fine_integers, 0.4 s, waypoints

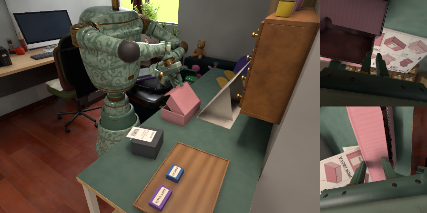R 476 18 162, 45 -1 -89, -89 2 -45, 40. L 463 100 117, 96 -3 -29, 3 100 0, 13. Base. Camera 925 -890 629, -45 73 -52, 84 54 2
47616,1806,16241,-19402,19814,-4696,4005,46281,9966,11708,267,18612,-220,1333,0,0,0

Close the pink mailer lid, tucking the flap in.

47663,1801,16179,-19382,19812,-4703,4002,45943,16558,11426,1642,19646,-940,9341,3,-3,-2
